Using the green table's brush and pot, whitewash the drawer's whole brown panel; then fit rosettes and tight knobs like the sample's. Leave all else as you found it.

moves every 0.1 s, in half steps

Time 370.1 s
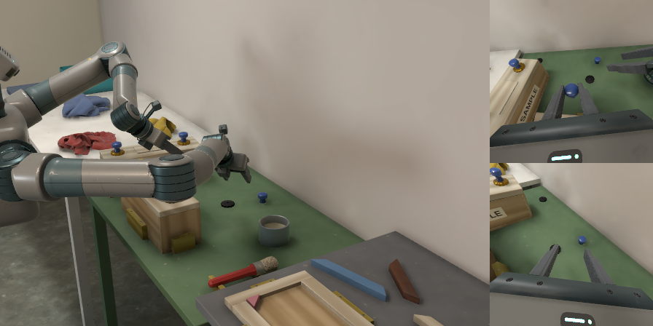C522 R494699700522567570595501469065e456641570 L444683712554568550565505424033e388610757

R556538563502508496500 L370484458500492500500e483402432
R555540565502508496500 L369488460500490500500e484410424
R555540565501508498500 L369494460498488499500e492428421
R553542564503510499500 L371498461499486497500e491430407
R551542560503510499500 L377504463497484497500e495442403
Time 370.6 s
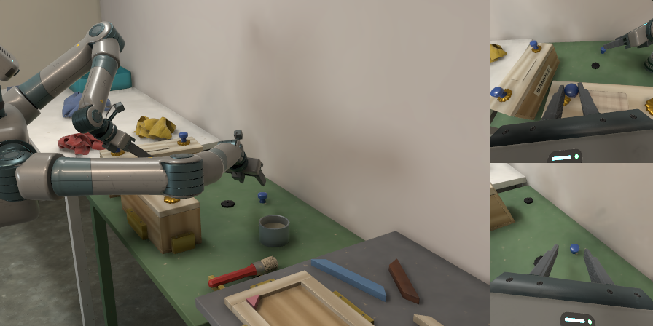C522 R507708714527567570593501464065e460646587 L417681704552567554570503429033e385591740

R539540551501508498500 L391506469497484497500
R529530538501508498500 L417508476497484497500
R518520525 L447506486
L473504493498492499500
hold
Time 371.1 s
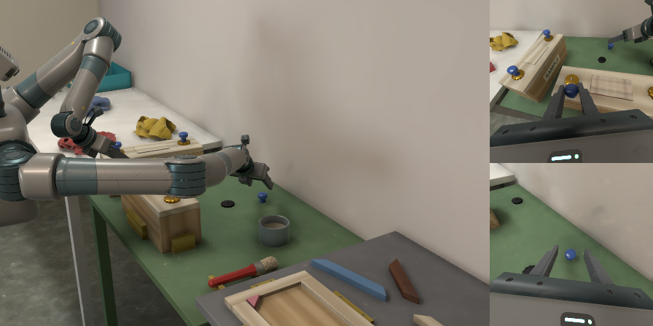C522 R512714720530566569592500460065e461651597 L404682700548566557576500435033e385586727

hold
hold
hold
hold
hold
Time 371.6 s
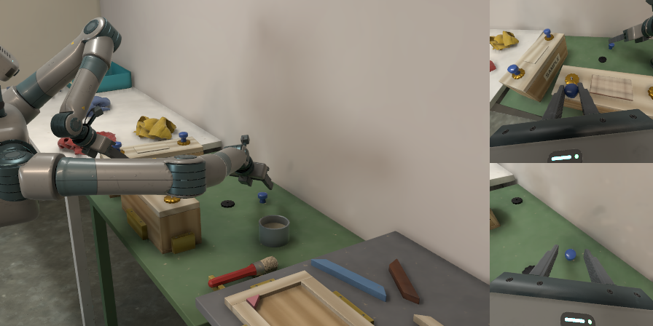C522 R512714721530566569592500460065e461651597 L403682700548567557577500436033e386586726

L497500501
hold
hold
hold
L507500509
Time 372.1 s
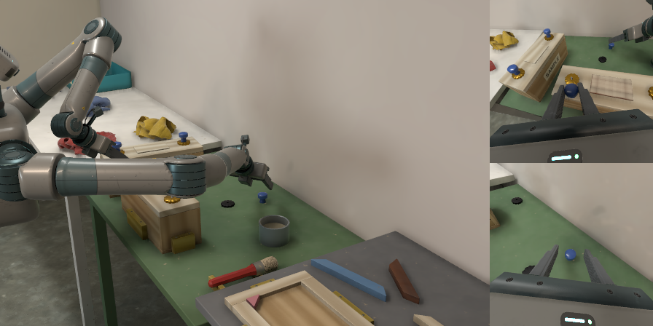C522 R512714720530566569592500460065e461651597 L403682700548567557577500436033e386586726

L517502522
L531504539
L542504550
L547506554
L542508550
